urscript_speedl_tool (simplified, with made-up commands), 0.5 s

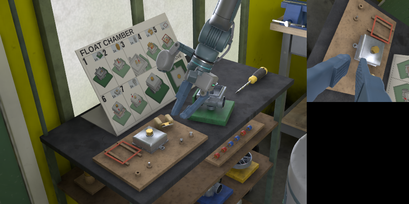R 29 630 965, -46 86 -19, -74 -26 62, 15. Base. Camera 745, -3 52 85, 100 7 0

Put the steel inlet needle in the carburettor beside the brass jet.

speedl(in_tool([0.166, -0.032, 0.165, -0.29, 0.82, 0.74]), a=5)
rq_move(213)
set_base([0.000, 0.000, 0.000])
